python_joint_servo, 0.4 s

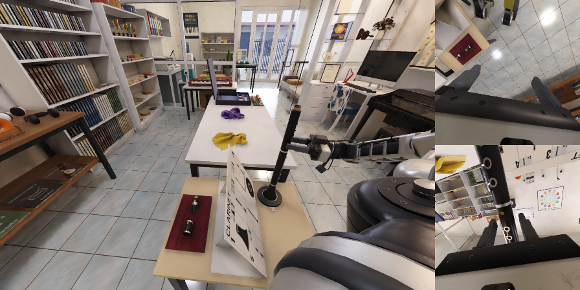R joints 67 104 -116 72 34 80 47, 317 -562 342, 83 55 0, -55 83 0, 46. L joints 128 46 -90 111 125 -105 70, 335 170 529, 0 0 -100, 0 100 0, 110. Torso joints 383. Base. Camera 111 -53 655, 66 -50 -57, -60 -80 0
right.servo_j([1.176, 1.818, -2.018, 1.263, 0.594, 1.398, 0.820])
right.gripper.move(0.046)
left.servo_j([2.232, 0.803, -1.572, 1.938, 2.184, -1.832, 1.218])
left.gripper.move(0.110)
torso.move(0.383)
base.move(0.000, 0.000, 0.000)

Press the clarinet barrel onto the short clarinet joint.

right.servo_j([1.172, 1.862, -2.087, 1.240, 0.596, 1.583, 0.709])
left.servo_j([2.231, 0.804, -1.572, 1.938, 2.183, -1.831, 1.217])
